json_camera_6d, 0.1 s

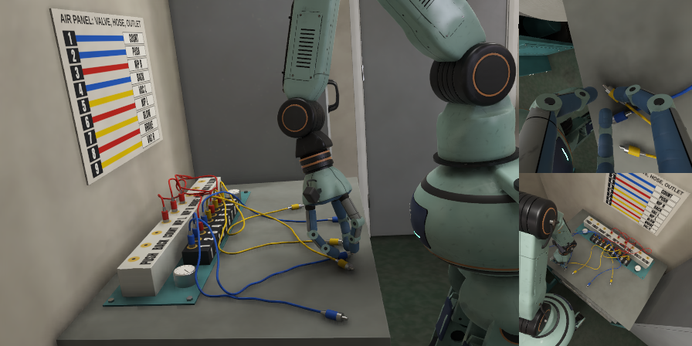R 157 136 865, 32 95 -2, -56 20 81, 24, tips 0 -20 146, 17 10 146, -18 10 146. Base. Camera 1271, -11 -96 -26
{"arm": {"position": [0.157, 0.136, 0.865], "rotation": [-0.767, 0.246, -0.592, -0.558, 0.200, 0.806], "gripper": 0.024, "thumb": [0.000, -0.020, 0.146], "index": [0.017, 0.010, 0.146], "middle": [-0.018, 0.010, 0.146]}, "base": [0.000, 0.000, 0.000]}

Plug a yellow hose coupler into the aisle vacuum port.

{"arm": {"position": [0.156, 0.133, 0.872], "rotation": [-0.767, 0.251, -0.591, -0.558, 0.193, 0.807], "gripper": 0.025, "thumb": [0.000, -0.020, 0.146], "index": [0.018, 0.010, 0.146], "middle": [-0.018, 0.010, 0.146]}, "base": [0.000, 0.000, 0.000]}
